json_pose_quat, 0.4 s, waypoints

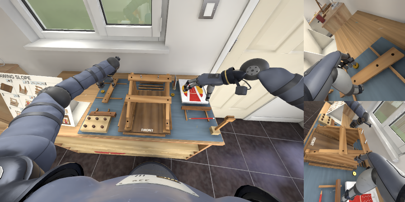R 494 -181 991, 5 13 -99, 37 92 14, 96, tips 15 -12 123, 24 106 124, 7 107 125, -10 40 66, -22 39 60. L 634 384 862, 0 0 -100, -5 -100 0, 61, tips 15 -9 124, 21 -85 126, 4 -84 125, -12 -85 122, -27 -87 109. Base. Head 6 52. Camera 125 8 1378, 61 6 -79, 11 -99 0
{"right": {"position": [0.494, -0.181, 0.991], "rotation": [0.013, 0.192, 0.979, 0.067], "gripper": 0.096, "thumb": [0.015, -0.012, 0.123], "index": [0.024, 0.106, 0.124], "middle": [0.007, 0.107, 0.125], "ring": [-0.010, 0.040, 0.066], "little": [-0.022, 0.039, 0.060]}, "left": {"position": [0.634, 0.384, 0.862], "rotation": [0.000, -1.000, 0.026, 0.002], "gripper": 0.061, "thumb": [0.015, -0.009, 0.124], "index": [0.021, -0.085, 0.126], "middle": [0.004, -0.084, 0.125], "ring": [-0.012, -0.085, 0.122], "little": [-0.027, -0.087, 0.109]}, "base": [0.000, 0.000, 0.000], "head": [0.105, 0.909]}

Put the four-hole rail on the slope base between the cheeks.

{"right": {"position": [0.495, -0.182, 0.992], "thumb": [0.016, -0.013, 0.123], "ring": [-0.010, 0.041, 0.066], "little": [-0.021, 0.039, 0.060]}, "left": {"position": [0.636, 0.387, 0.852], "rotation": [0.002, -1.000, -0.004, 0.001], "gripper": 0.060, "little": [-0.027, -0.086, 0.110]}}
